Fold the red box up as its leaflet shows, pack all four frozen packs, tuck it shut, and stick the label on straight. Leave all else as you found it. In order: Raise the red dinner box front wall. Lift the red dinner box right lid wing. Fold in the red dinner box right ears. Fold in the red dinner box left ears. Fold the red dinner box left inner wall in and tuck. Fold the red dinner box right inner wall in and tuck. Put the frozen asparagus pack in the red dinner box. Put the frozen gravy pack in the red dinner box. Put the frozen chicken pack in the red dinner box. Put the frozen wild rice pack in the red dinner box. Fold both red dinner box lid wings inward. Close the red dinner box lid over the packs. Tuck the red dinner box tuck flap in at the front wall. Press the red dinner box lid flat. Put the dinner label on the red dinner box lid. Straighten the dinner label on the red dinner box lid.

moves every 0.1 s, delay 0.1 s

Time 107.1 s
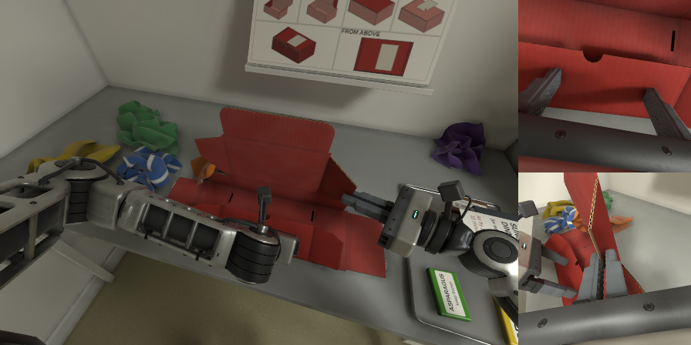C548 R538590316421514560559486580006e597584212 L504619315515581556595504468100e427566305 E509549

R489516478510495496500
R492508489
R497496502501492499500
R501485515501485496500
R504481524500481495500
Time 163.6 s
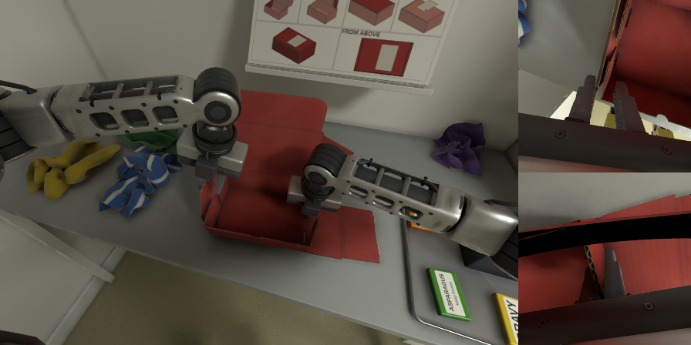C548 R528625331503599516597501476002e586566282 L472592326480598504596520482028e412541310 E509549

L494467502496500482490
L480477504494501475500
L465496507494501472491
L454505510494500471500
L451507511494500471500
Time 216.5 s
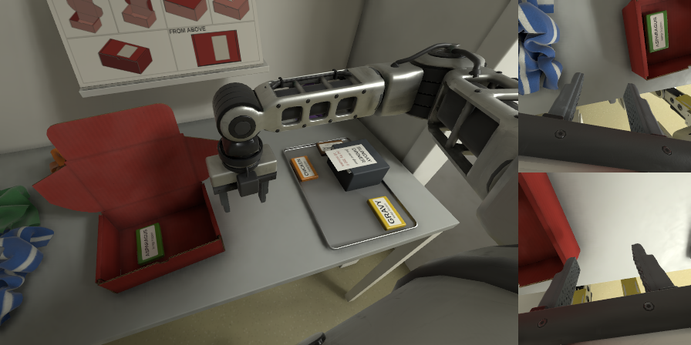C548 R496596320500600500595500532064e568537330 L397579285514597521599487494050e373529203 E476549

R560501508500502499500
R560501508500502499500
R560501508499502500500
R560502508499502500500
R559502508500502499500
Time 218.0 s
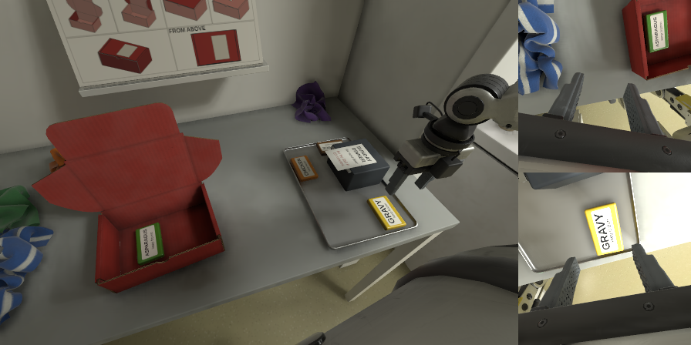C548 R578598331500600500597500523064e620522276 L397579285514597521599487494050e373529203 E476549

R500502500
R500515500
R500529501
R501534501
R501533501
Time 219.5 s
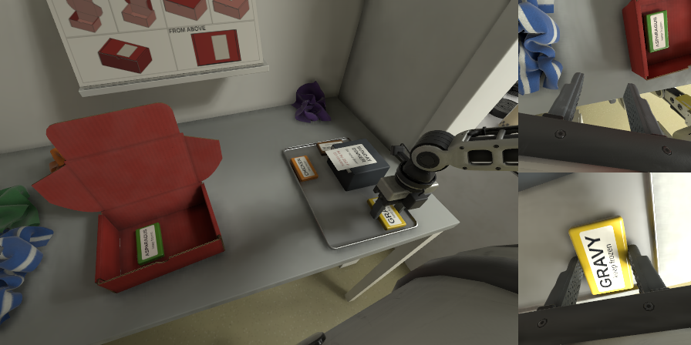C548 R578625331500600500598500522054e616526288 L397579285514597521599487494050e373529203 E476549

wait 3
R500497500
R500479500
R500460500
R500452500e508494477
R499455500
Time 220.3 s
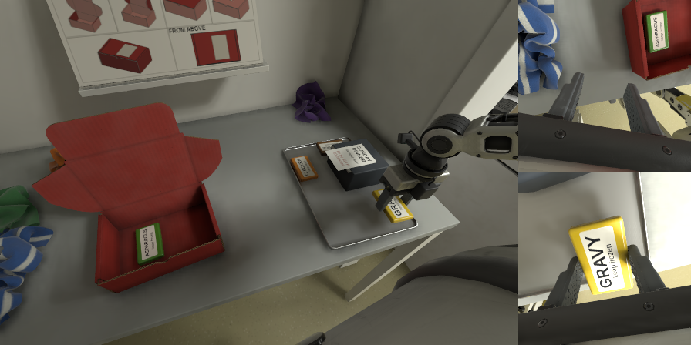C548 R578610331500600500598500522054e619523281 L397579285514597521599487494050e373529203 E476549

R499472500
hold
hold
hold
hold
hold
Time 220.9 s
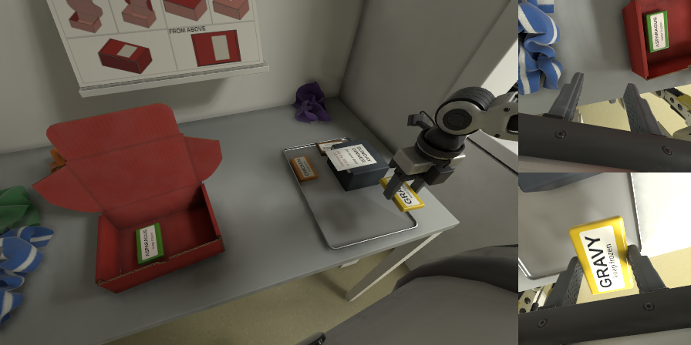C548 R578603331500600500598500522054e620523278 L397579285514597521599487494050e373529203 E476549

R478489497500499500500
R455479494500498500500
R445483493500497499500
R444493492500497500500 L500500500
R443498492500497501500
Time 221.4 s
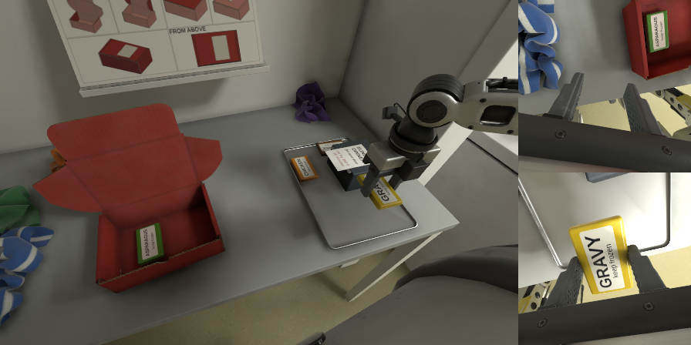C548 R556597328501600500597499526054e615526290 L397579285513597521599487494050e373529203 E476549

R442499491
R442499491500498500500e466512549
R441499491499497500500e459511549
R441499492500497500500e454511546
R440500491500498501500e448512541
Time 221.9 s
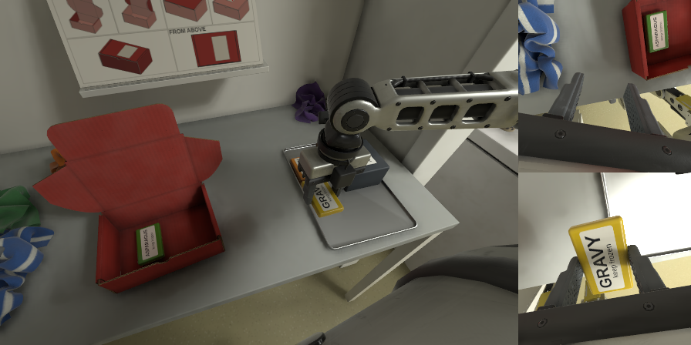C548 R524597323501600500595499530054e594533317 L397579285513597521599488494050e373529203 E476549

R440500491500498501500e443509536
R440499492500497501500
R440499493500497500500
R440500493500497500500
R439501494500497501500
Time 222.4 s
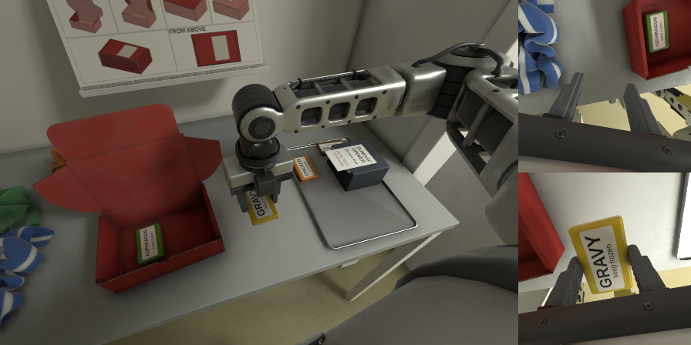C548 R491597318501600500594499535054e561538332 L397579285513597521599488494050e373529203 E476549

R437502495500498501500
R433505497500498501500e434504498
R432508499500498501500e435503492
R449513500501498501500e452504490
R470522501501498501500
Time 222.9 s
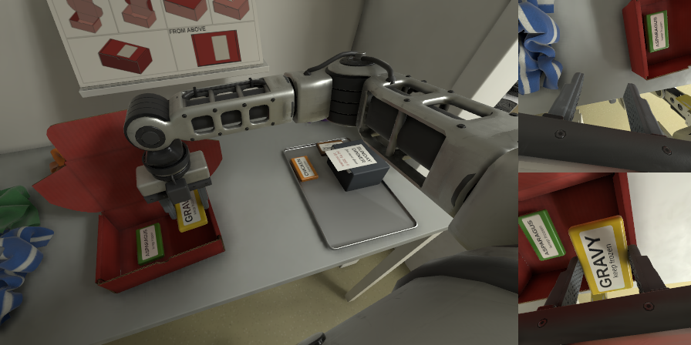C548 R456602316501600500592499539054e527541330 L397579285514597521599487494050e373529203 E476549

R487540502
R497555502
R501545501
R501527500
R501517501
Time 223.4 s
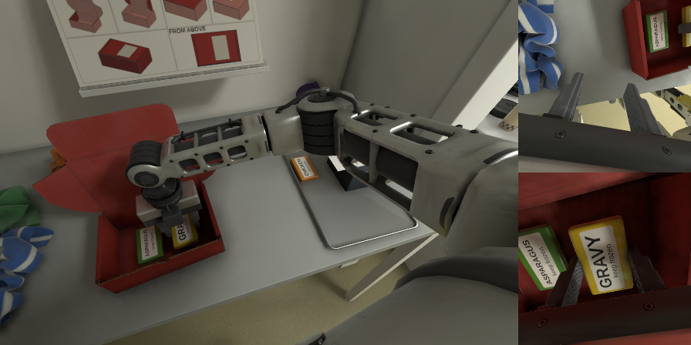C548 R453622317500600500592499539054e523551325 L397579285514597521599487494050e373529203 E476549

R501515500
R501509500
R501503501500500500514
R501502501500500500510
R500501500
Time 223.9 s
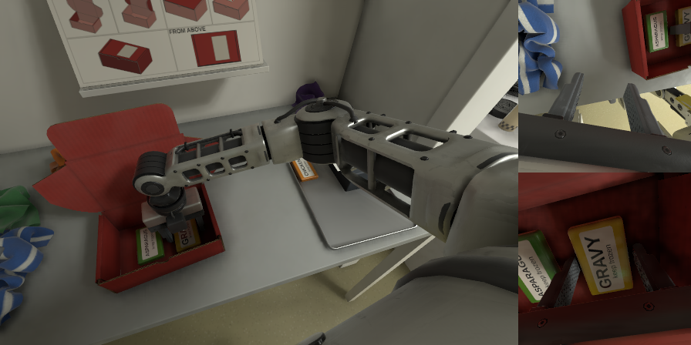C548 R454626317500600500592500539064e523553324 L397579285514597521599487494050e373529203 E476549

R500500500
hold
hold
R500478500e501486506
R500456500
R500447501
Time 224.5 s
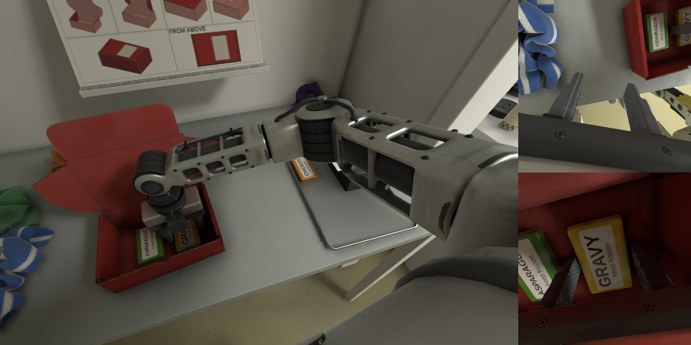C548 R453619317500600500592500539064e524548326 L397579285514597521599487494050e373529203 E476549

R505450499500497500500
R528462498500485500500
R553476497499473499500e548483514
R563486500499467499500e560485511
R562490506500467500508
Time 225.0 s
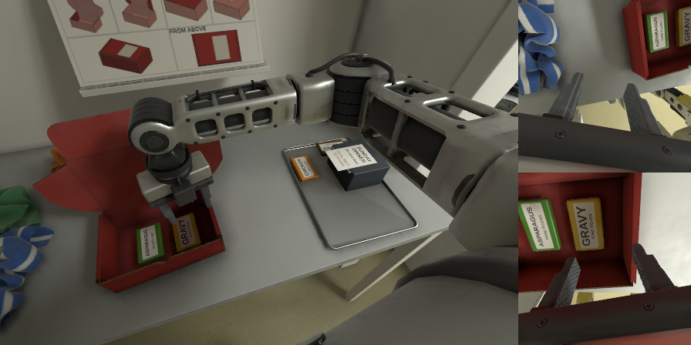C548 R469598316500600500578500563064e542538333 L397579285514597521599487494050e373529203 E476549

R559495512500470500500
R556499518499473499512
R554502525499475499500
R551502532500475499509
R548502538500476499500
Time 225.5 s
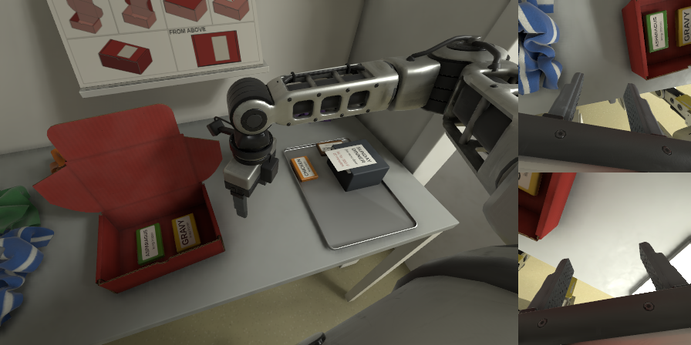C548 R500597326499600500535500594089e574534328 L397579285514597521599487494050e373529203 E476549

R545502545500476499509
R543502552500476500500e525492487
R540503558500476500509
R537504565501476500500
R532505564501477500500
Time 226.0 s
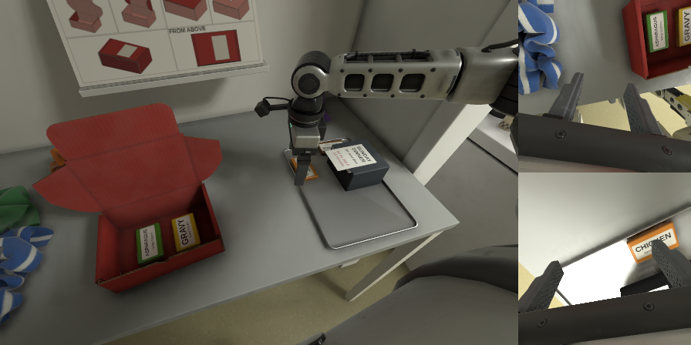C548 R523597354500600499490501599108e587531322 L397579285514597521599487494050e373529203 E476549

R519503541501485499500
R506501514
hold
hold
R499500500500500500500
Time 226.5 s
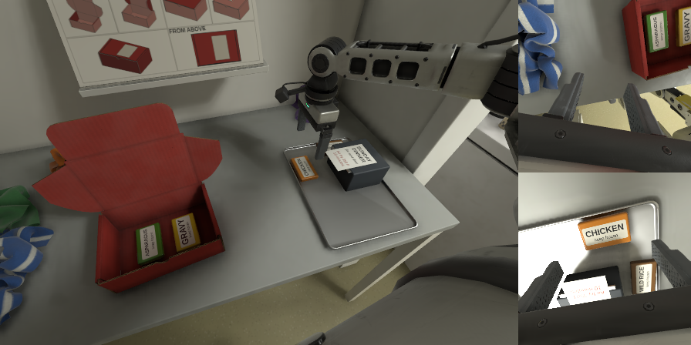C548 R530599369500600500473500596108e585532323 L397579285514597521599487494050e373529203 E476549

hold
R500508500
R500522501
R501532501500501500500
R501534502
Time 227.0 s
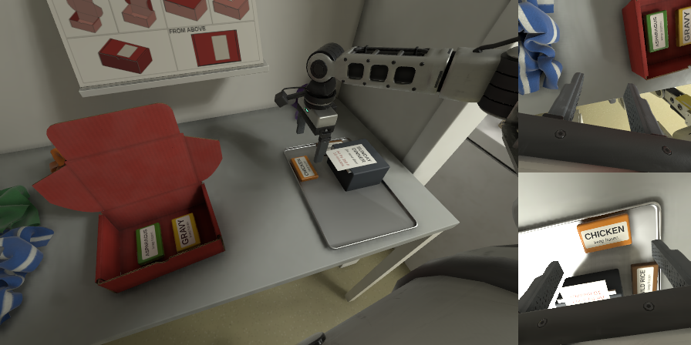C548 R530605369500600500473500596108e584535324 L397579285514597521599487494050e373529203 E476549

R501531501e494508502
R500528500
R500526500
R500526500
R500519500
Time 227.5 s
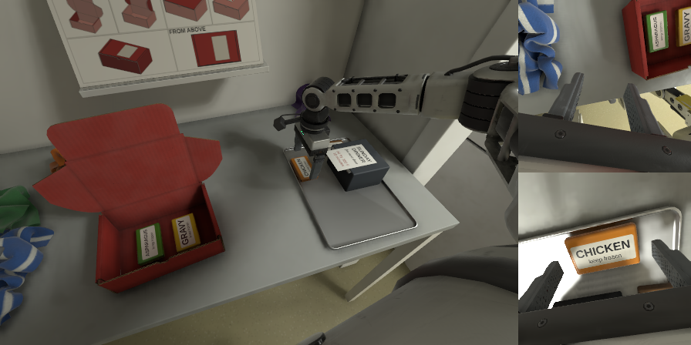C548 R531621369500600500473500596108e580541325 L397579285514597521599487494050e373529203 E476549

R500508500
hold
hold
R500500500500500500467
hold
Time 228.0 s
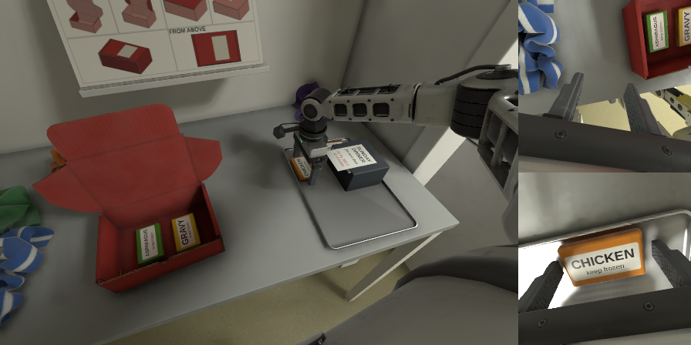C548 R531625369500600500473500596105e580542325 L397579285514597521599487494050e373529203 E476549

hold
hold
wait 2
R500489500
R500469500
R499454500
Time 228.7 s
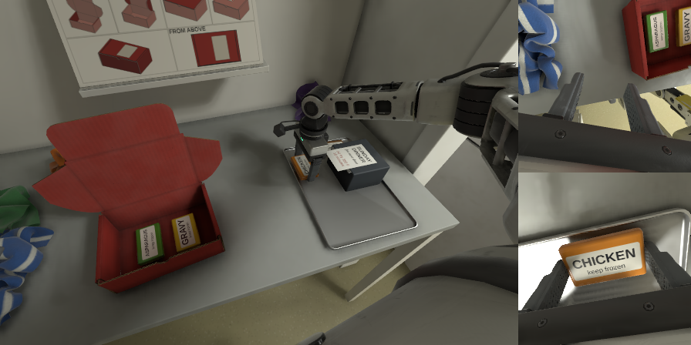C548 R531619369500600500473500596089e581539324 L397579285514597521599487494050e373529203 E476549

R500451500
R500462500
R500483500
R500497500
hold
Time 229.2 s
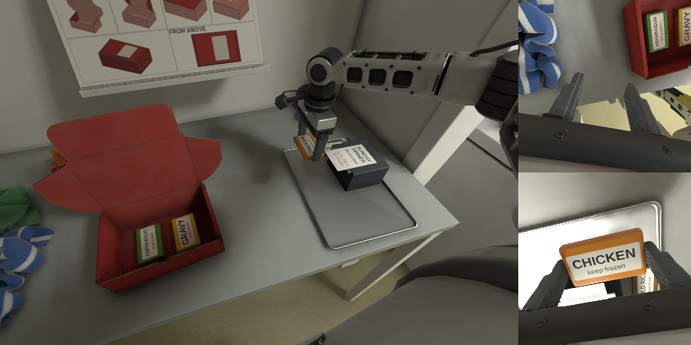C548 R531603369500600500473500596089e584534323 L397579285514597521599487494050e373529203 E476549

hold
R484489483500499500500e498493502
R468479466500498500500e497489503
R461482457500498500500
R462493452499498500500
R462497449500497500500
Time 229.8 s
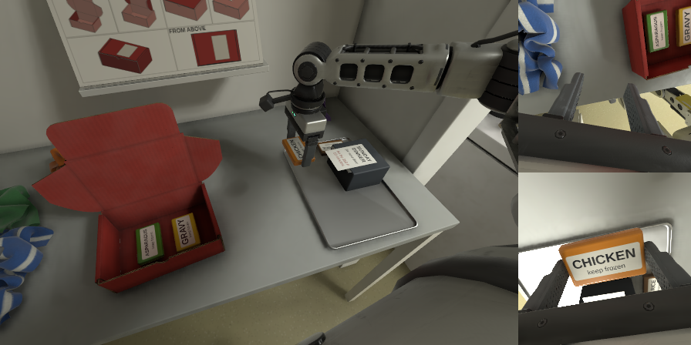C548 R517597354500600500471500596089e582531325 L397579285514597521599487494050e373529203 E476549

R462498447500497500500
R460499448499497500500
R459499451499497500500e465503513
R457499457500497500500e457502513
R454500464500497501500e452502511
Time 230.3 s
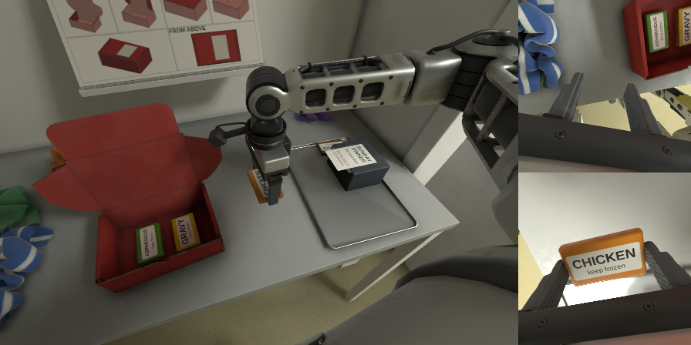C548 R496596326501600500466500594089e564533331 L397579285513597521599488494050e373529203 E476549

R448500473
R441500482499499500500
R432502485500498500500
R426503485
R426505486500499501500
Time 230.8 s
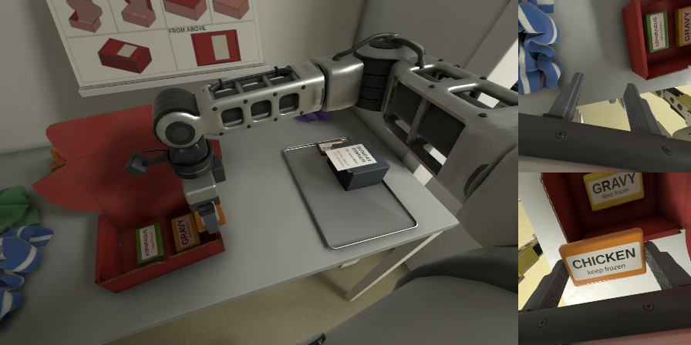C548 R463597313501600500462501593089e528536331 L397579285513597521599488494050e373529203 E476549

R432506488e437503475
R448508491e452502476
R465513495501499501500
R482532498
R495548501
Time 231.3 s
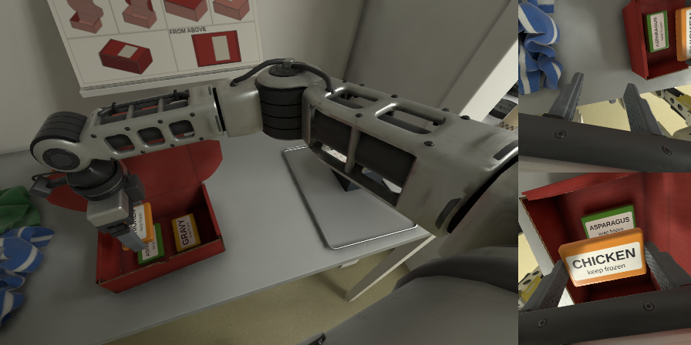C548 R435603308501600500461500592089e505541318 L397579285513597521599488494050e373529203 E476549

R501541502
R501525502
R501517501
R501515500
R500508501
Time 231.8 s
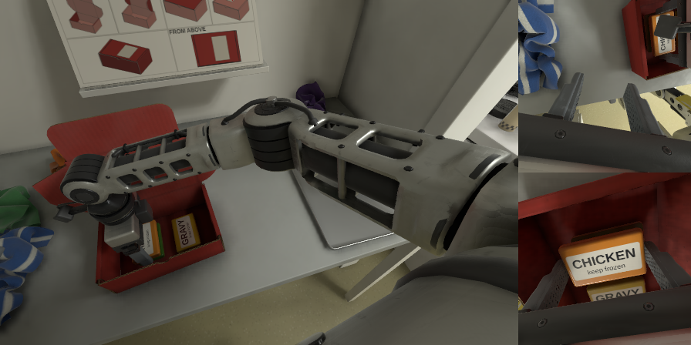C548 R435621308500600500461500592089e504549315 L397579285514597521599487494050e373529203 E476549

R500503500500500500514
R500500500500500500510
hold
hold
hold
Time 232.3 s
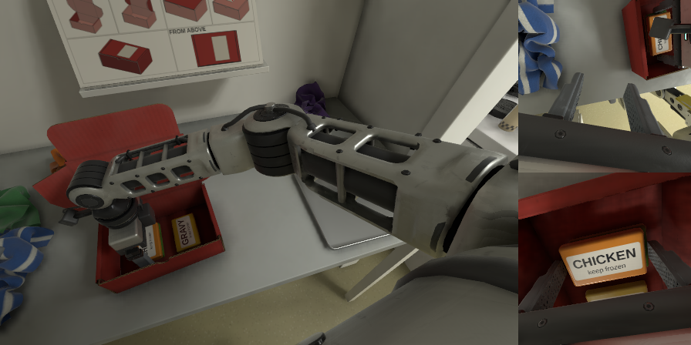C548 R434622308500600500461500592099e504550315 L397579285514597521599487494050e373529203 E476549

hold
R500482500e502488506
R500464500e504479510
R500457500e503477509
R505459501500501500500e506479510
R527471504500510500500e527486520
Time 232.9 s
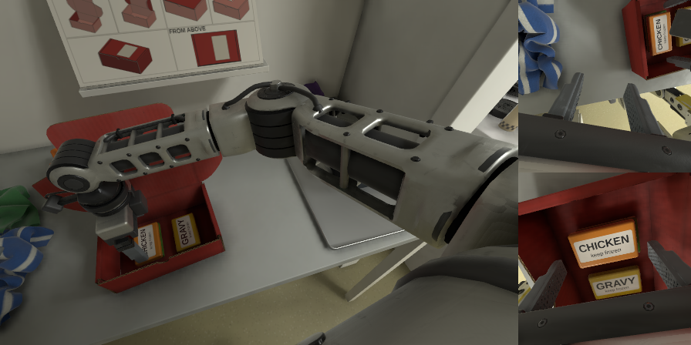C548 R435607308500600500461500592099e506540320 L397579285514597521599487494050e373529203 E476549

R552484508499519500500e548493528
R563489510499523500500e558495527
R564491511500524500500
R562493512500524499500
R560494514499523499500
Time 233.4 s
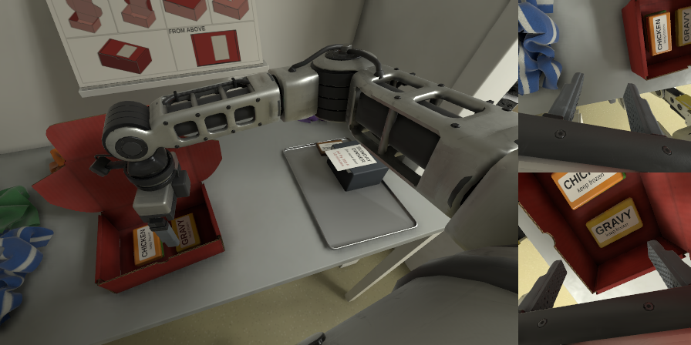C548 R463598313499600501497499600099e536537332 L397579285514597521599487494050e373529203 E476549

R559497515499523500500
R558500515500522500500e560497497
R556501518500521500500e560494492
R555501523501520500500
R553501528501519500500
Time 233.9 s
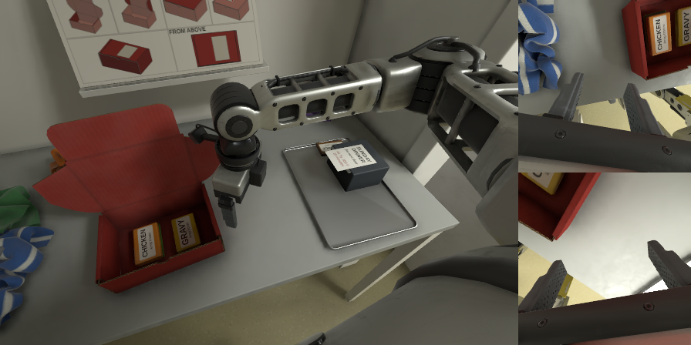C548 R495596323498600501538499593099e570535330 L397579285514597521599487494050e373529203 E476549

R550501531501518501500
R548501535501518501500
R547500540501519501500
R546501544501519501500
R544502547502518501500
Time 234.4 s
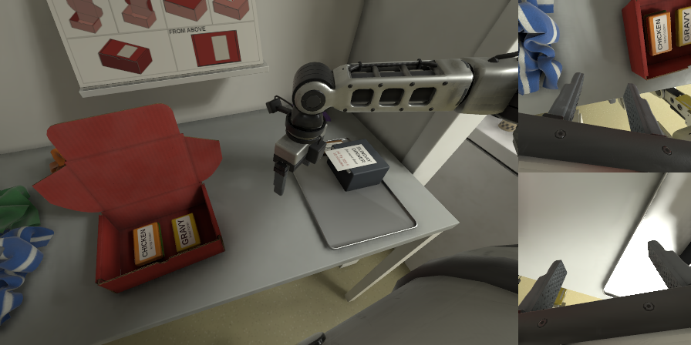C548 R522597342497600504568499573099e593533318 L397579285514597521599487494050e373529203 E476549

R542501551502518501500e513493490
R541501554502519501500
R540502557502519501500
R538503558501518501500
R535503559502518501500
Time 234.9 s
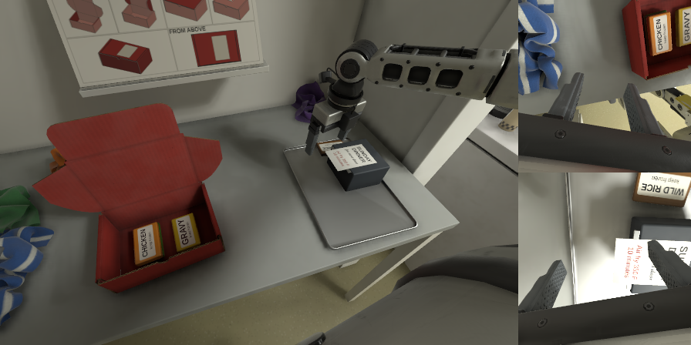C548 R544598372496600507589500545099e595532317 L397579285514597521599487494050e373529203 E476549

R531503557502517500500
R520503538501511500500
R506501515501504500500
hold
hold
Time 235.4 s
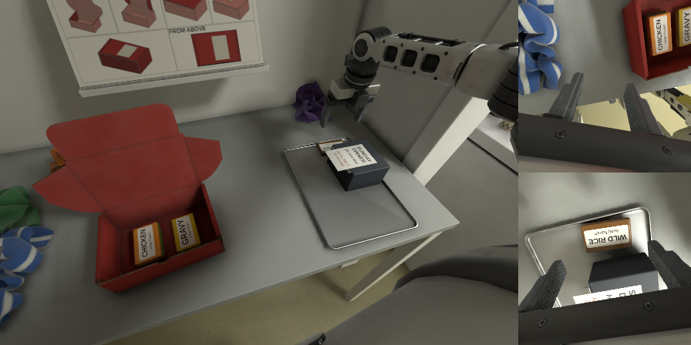C548 R556599391497600509597500526099e588533322 L397579285513597521599488494050e373529203 E476549

hold
hold
hold
R499501500
hold
hold
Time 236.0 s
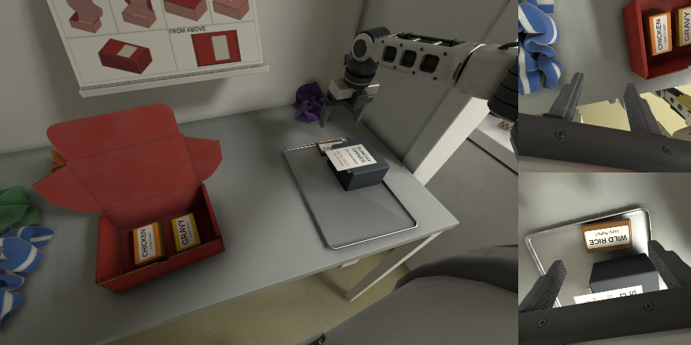C548 R555599391497599510597500526099e588533322 L397579285514597521599487494050e373529203 E476549

hold
R501514498497502499500
R502529496494504499500
R502535496494505499500
R502533496495505499500
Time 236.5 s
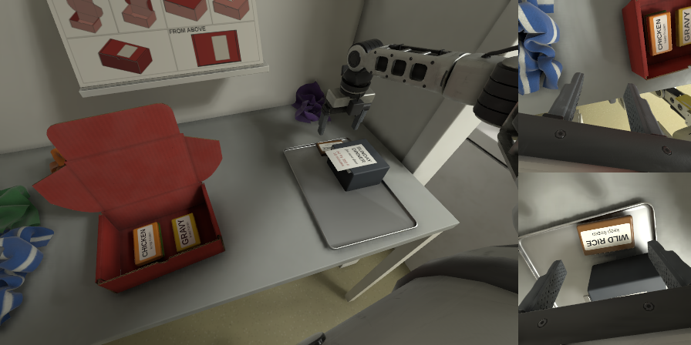C548 R556609390499600503598500521099e584538323 L397579285514597521599487494050e373529203 E476549

R501529497496503499500e487510504
R501526499e489508504
R500525501
R500524500
R500514500
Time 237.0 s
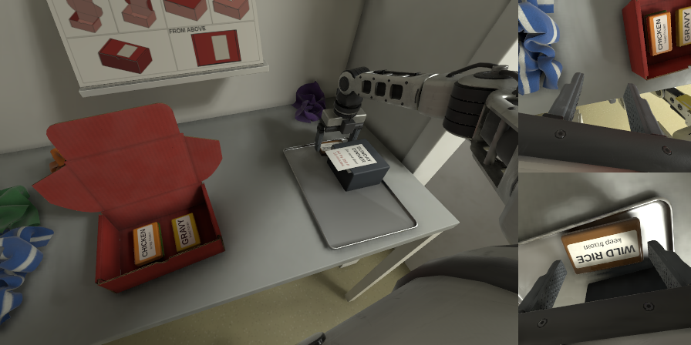C548 R556624390500600500598500519099e577544325 L397579285514597521599487494050e373529203 E476549

hold
hold
R500500500500500500476
hold
hold
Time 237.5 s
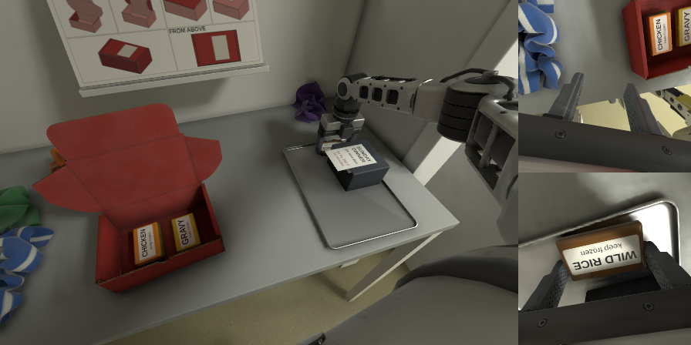C548 R556625390500600500598500518089e577544325 L397579285514597521599487494050e373529203 E476549

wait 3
R500497500
R500479500
R500460500
R500451500
R500454500
